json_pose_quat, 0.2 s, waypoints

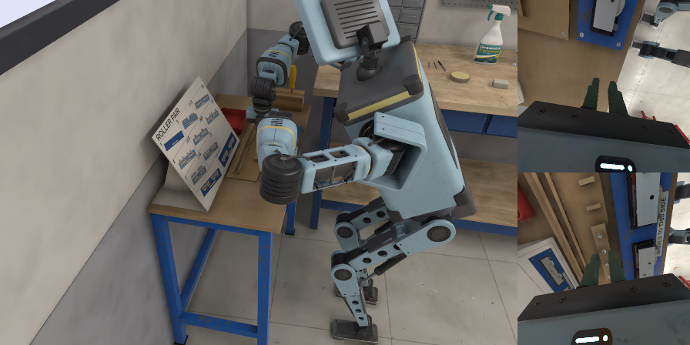R 472 -65 61, 0 0 -100, -100 1 0, 18. L 372 173 72, 0 0 -100, -100 1 0, 18. Base. Camera 210 1278 951, 16 -78 -61, -98 -21 1
{"right": {"position": [0.472, -0.065, 0.061], "rotation": [0.000, 0.705, -0.709, -0.001], "gripper": 0.018}, "left": {"position": [0.372, 0.173, 0.072], "rotation": [0.000, 0.705, -0.709, -0.001], "gripper": 0.018}, "base": [0.000, 0.000, 0.000]}

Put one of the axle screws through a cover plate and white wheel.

{"right": {"position": [0.471, -0.066, 0.050]}}
